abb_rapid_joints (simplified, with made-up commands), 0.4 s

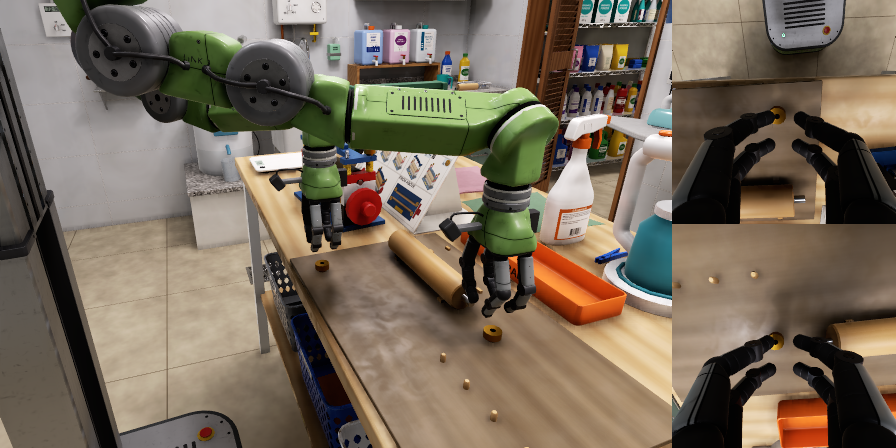R joints 27 22 43 21 32 -103 -77, 562 -440 71, 1 0 -100, 12 99 0, 20, tips 18 -18 147, 18 18 147, -18 18 147, -18 -18 147. L joints -47 4 45 47 140 119 90, 406 -147 69, 0 0 -100, 12 99 0, 21, tips 18 18 147, 18 -18 147, -18 -18 147, -18 18 147. Torso joints 846. Base. Camera 140 -877 443, 34 85 -40, 92 -38 -1
T_ROB_R: MoveAbsJ [26.6,22.4,43.2,20.7,32.4,-103.5,-77.3], v10, fine, tool0;
T_ROB_R: g_MoveTo 20.3;
T_ROB_R: Set_thumb [18.3,-18.0,146.6];
T_ROB_R: Set_index [18.4,18.4,146.9];
T_ROB_R: Set_middle [-18.4,18.4,146.7];
T_ROB_R: Set_ring [-18.4,-17.8,146.7];
T_ROB_L: MoveAbsJ [-46.5,4.3,44.9,47.4,140.0,118.6,89.6], v10, fine, tool0;
T_ROB_L: g_MoveTo 20.5;
T_ROB_L: Set_thumb [18.1,18.2,146.7];
T_ROB_L: Set_index [18.4,-18.3,146.6];
T_ROB_L: Set_middle [-18.4,-17.9,146.6];
T_ROB_L: Set_ring [-18.4,17.8,146.8];
Set_torso [846.4];
Set_base [0.0,0.0,0.0];

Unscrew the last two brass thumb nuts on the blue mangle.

T_ROB_R: MoveAbsJ [19.3,11.3,64.1,17.8,37.8,-113.9,-39.0], v300, fine, tool0;
T_ROB_R: Set_thumb [18.4,-18.2,146.7];
T_ROB_R: Set_index [18.4,18.3,147.0];
T_ROB_R: Set_middle [-18.4,18.8,146.8];
T_ROB_R: Set_ring [-18.4,-18.4,146.5];
T_ROB_L: MoveAbsJ [-38.3,-5.6,62.3,46.8,132.9,130.3,46.4], v300, fine, tool0;
T_ROB_L: g_MoveTo 20.7;
T_ROB_L: Set_thumb [18.1,17.8,146.5];
T_ROB_L: Set_index [18.4,-18.2,146.5];
T_ROB_L: Set_middle [-18.4,-17.8,146.9];
T_ROB_L: Set_ring [-18.4,18.1,146.9];
Set_base [0.2,-0.1,0.0];
